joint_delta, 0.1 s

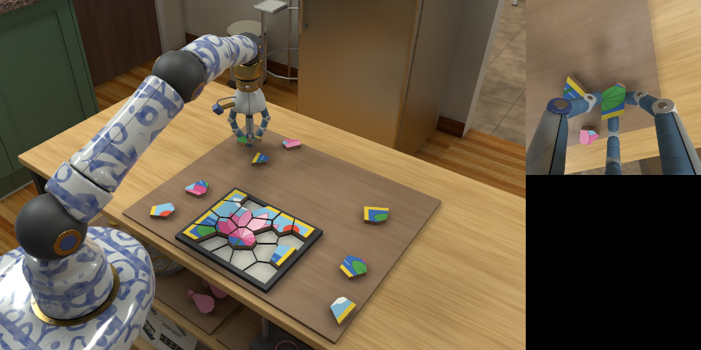R joints 8 58 29 59 -26 70 -22, 651 43 49, -1 1 -100, 76 65 0, 35, tips 0 -26 146, 21 13 147, -23 13 146. Torso joints 504. Base. Camera -230 -684 828, 62 48 -62, 60 -80 -2

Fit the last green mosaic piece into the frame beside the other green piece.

R512439473589529470634485t500506498i492494497m507497498
